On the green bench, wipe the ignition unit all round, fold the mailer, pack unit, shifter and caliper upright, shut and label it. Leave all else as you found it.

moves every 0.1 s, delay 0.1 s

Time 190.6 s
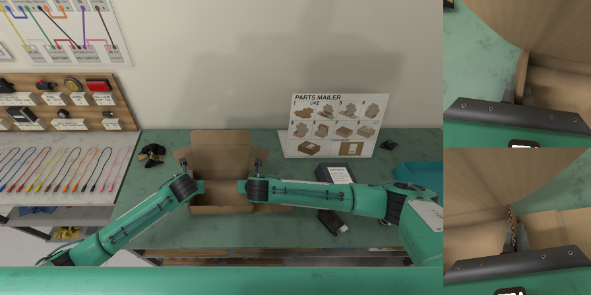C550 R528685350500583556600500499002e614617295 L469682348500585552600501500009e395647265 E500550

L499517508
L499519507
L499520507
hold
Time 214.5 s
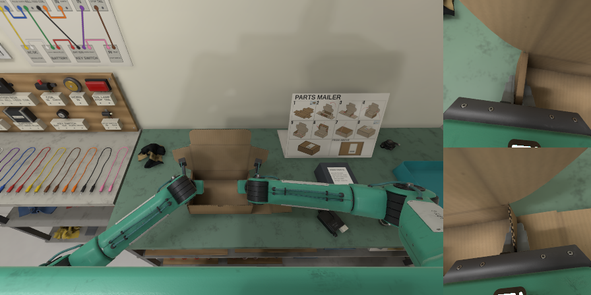C550 R527685350500582557600500500002e614617294 L468681348501584555600501497009e395648261 E500550

L495499502504499500500
L496497502504500499500
L496496502
hold
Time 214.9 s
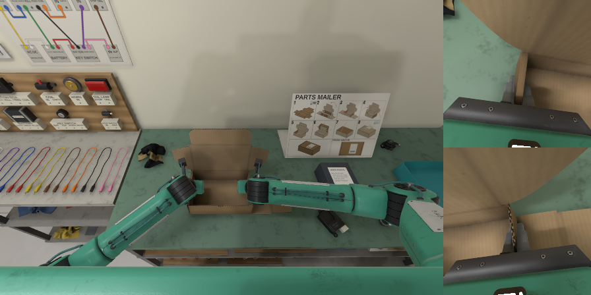C550 R527685349499582557600501500002e614617293 L468681348500584555600501497009e395648261 E500550

hold
L496498503
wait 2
L496500503
L496502503
L496505502
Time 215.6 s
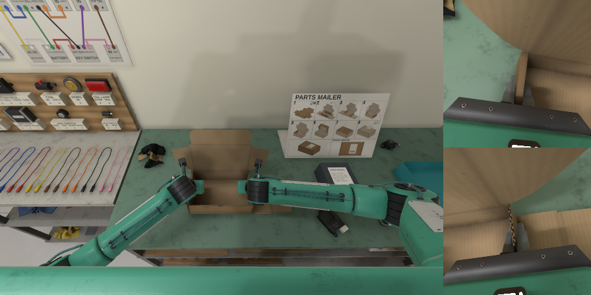C550 R527685349500582557600500500002e614617293 L468681348501584555600501497009e395648261 E500550

L496507502
L496509502
L496512502
hold
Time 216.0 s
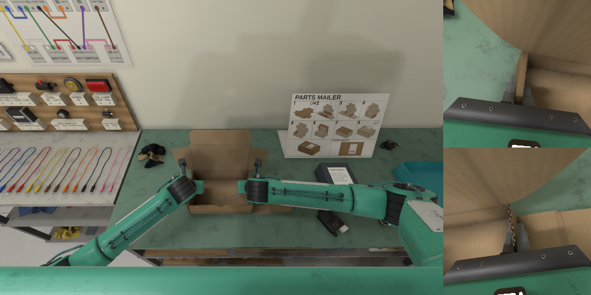C550 R527685350500582557600500500002e614617294 L468682349501584555600501497009e395648262 E500550

hold
R500509499 L495513503
R500504501500500500521 L495514503
R500502501
R500499501500500500514
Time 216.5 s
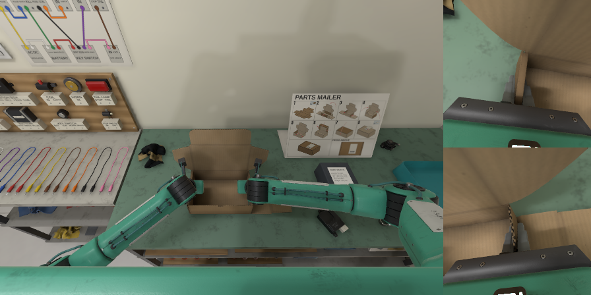C550 R527685350500582557600500500023e614617294 L468681349501584555600501497009e395648261 E500550

R499487499
R499472496e507488504
R500462495e508484506
R500460494e508484506 L496514502
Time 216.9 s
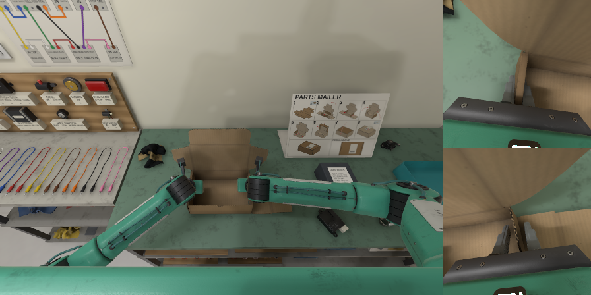C550 R527677348500582557600501500028e616613295 L468682348502584555600500497009e395648261 E500550

R505467493
R512479492500500500496
R523499489
R534517487499500500503
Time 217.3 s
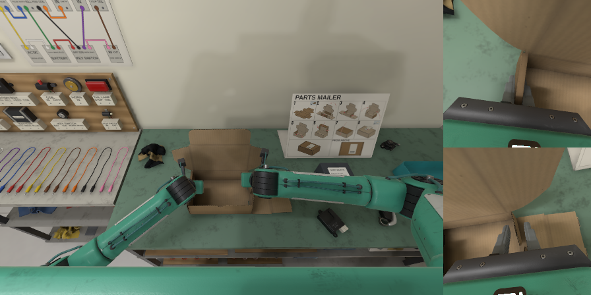C550 R531665345499582557600501500024e623609292 L468682348502584555600500497009e395648261 E500550

R540525486498500500500e530491473
R539525488494500500539
R534520490481500501500
R527515491468501502540
